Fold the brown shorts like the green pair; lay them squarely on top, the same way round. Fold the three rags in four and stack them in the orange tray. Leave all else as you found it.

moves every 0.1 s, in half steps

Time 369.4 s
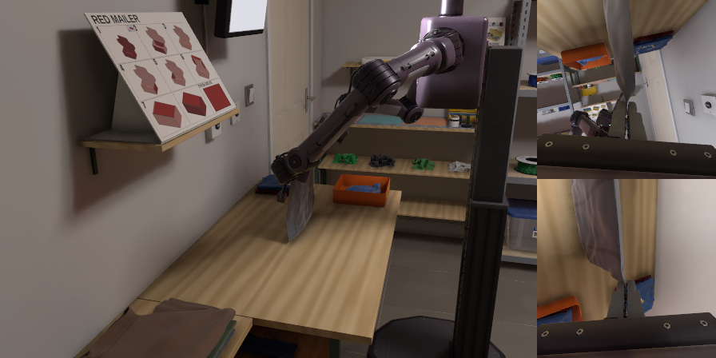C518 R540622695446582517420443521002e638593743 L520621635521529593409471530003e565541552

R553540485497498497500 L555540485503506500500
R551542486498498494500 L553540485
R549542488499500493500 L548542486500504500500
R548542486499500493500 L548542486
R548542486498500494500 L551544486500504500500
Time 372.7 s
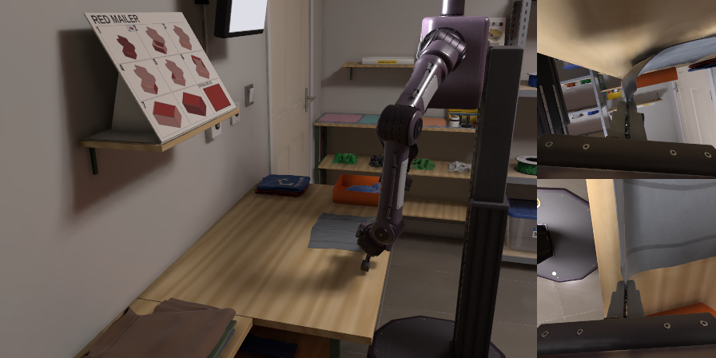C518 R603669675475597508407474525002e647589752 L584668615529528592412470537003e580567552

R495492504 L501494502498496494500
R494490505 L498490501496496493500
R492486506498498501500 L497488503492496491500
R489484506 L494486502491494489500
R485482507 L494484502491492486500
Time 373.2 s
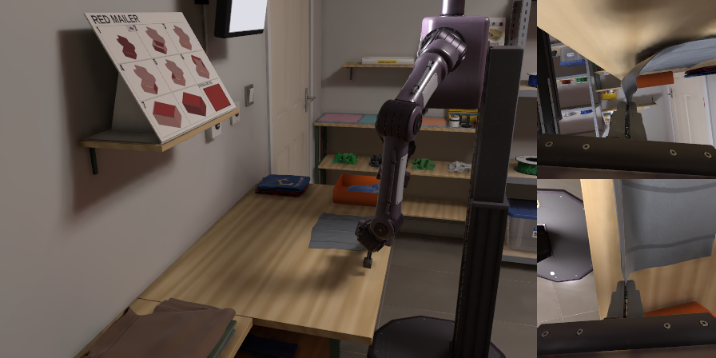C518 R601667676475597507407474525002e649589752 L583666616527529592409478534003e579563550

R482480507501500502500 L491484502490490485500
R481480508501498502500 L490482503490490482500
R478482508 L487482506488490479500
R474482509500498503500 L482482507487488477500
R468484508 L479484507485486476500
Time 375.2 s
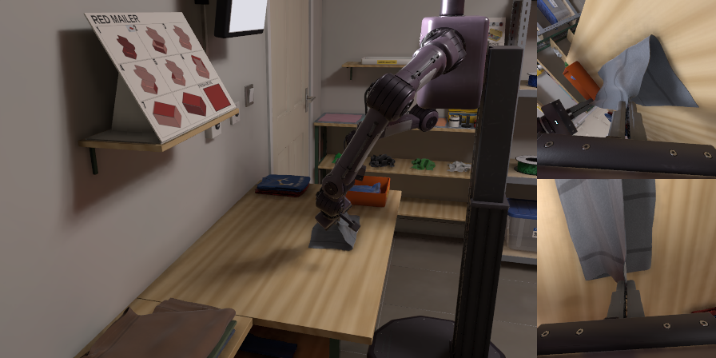C518 R562663684478597506405477523002e648600730 L549661622518560578428562469003e572549548

R471526509499500498500 L475524508482482478500
R474526506499500496500 L475524508483480480500
R477526506499500496500 L475524508485480481500
R478524505499500496500 L474526506485482481500
R481522508 L474526506486484483500
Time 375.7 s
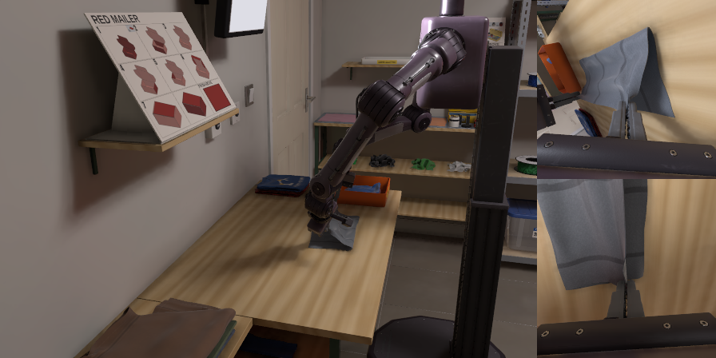C518 R554671685481598505405481523002e640599726 L541668624517568571449568447003e568554554

R484524506497500497500 L478526508486484486500
R487522506499500496500 L479526507487484487500
R488520505499500496500 L483524504488484489500
R490518503 L485524504490486490500
R493516504499500498500 L485522504491488492500
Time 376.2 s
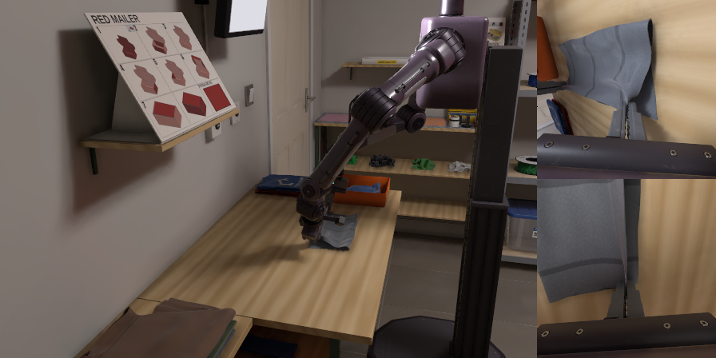C518 R550678687485599504404484524002e634599724 L535676625516574566466566433003e565559560

R494514502499500498500 L488518505492490494500
R495512504 L491516505493492495500
R498510504500500497500 L493512504496494495500
R500506503 L496508501496494495500
R498502501 L498504501
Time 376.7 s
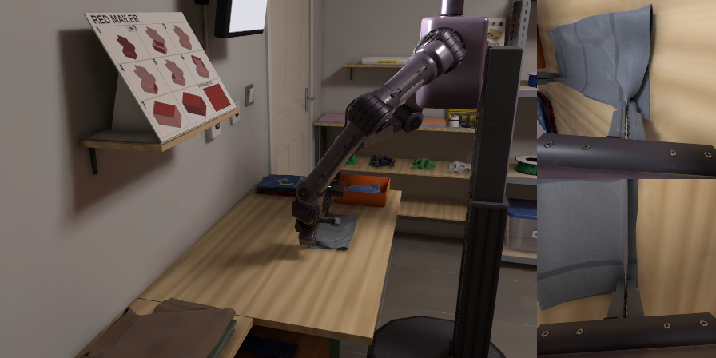C518 R548681687487599504404486524002e631598722 L532680626516576563474565428003e564562565

R500500500
hold
hold
hold
R504498502498500501518 L504494505500500500513
R504498502498500501522 L505490509
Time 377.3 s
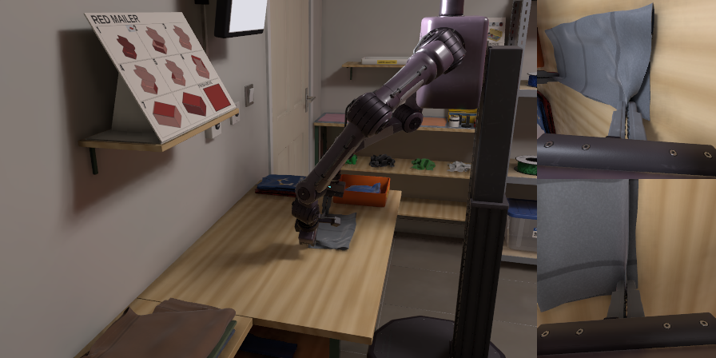C518 R548681687486599503404486524002e631598723 L532680626516576563475565428003e564562565

R500496503501500502500 L505490509
R494494502501500502517 L503494503
R485494504 L500496490497498500500
R481496505 L495498478494498499503
R479494507499500498500 L493498469493496498500
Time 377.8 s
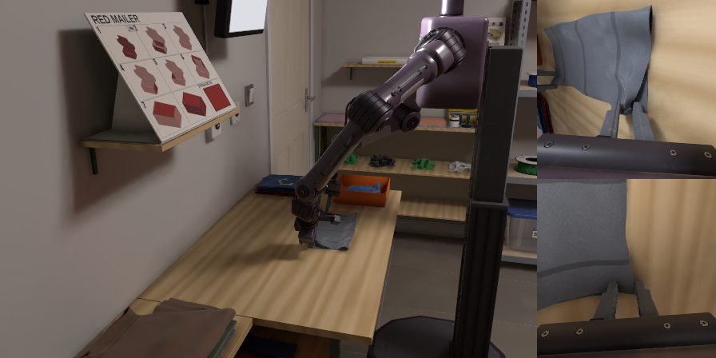C518 R545680688486599504404485524025e629597722 L532680625515578561476563426017e564561564

R481490508499500498503 L495496465490494498500
R484480508499500498500 L495494463489496499500
R489472506500500497500 L495492465489496499505
R495470507500500497500 L497490471487496500500
R501470504499500496504 L502486480487498503503
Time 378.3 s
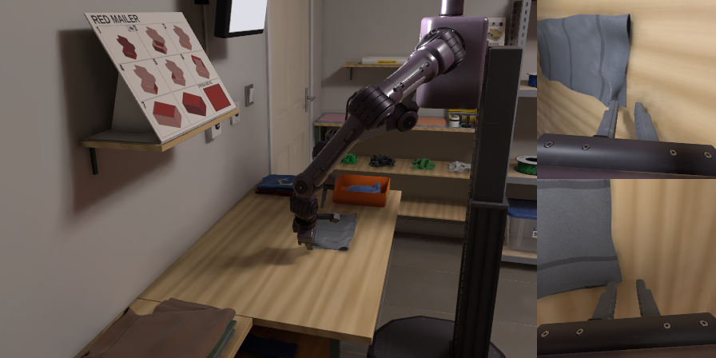C518 R541674690488599503404488524032e626597720 L529678614513584553480554418025e564557560

R509472505 L504482486487500503500
R514472507499500498500 L505480488487500503500
R518474509499500496500 L506476492487500503500
R520474509499500496504 L509476492488502502504
R528472518499502498500 L510478497490502503500
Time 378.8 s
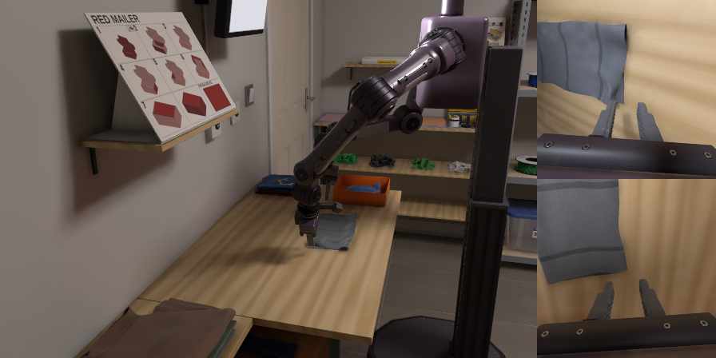C518 R545667692491600502403491524036e630598718 L531672611511590542479544413029e565551556

R535468530500504500503 L514482499488500505503
R542464538500504497500 L517484502487500503500
R546462543500504497500 L520484502487500503500
R545466546499504498500 L518486503487500503500
R545472546499504498504 L518490503484500503504
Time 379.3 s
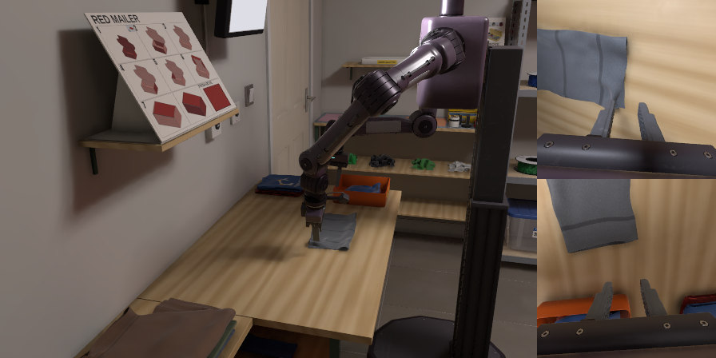C518 R556657703493600502404492528043e643602713 L535669611508595531477532408036e566547553

R545476546502504499500 L517492504484500503500
R545480548 L516494507485500504500
R546484550500502500500 L518496509485500504500
R549484550500502500504 L518498509487500503505
R549486550 L516500510487500503500e482502522
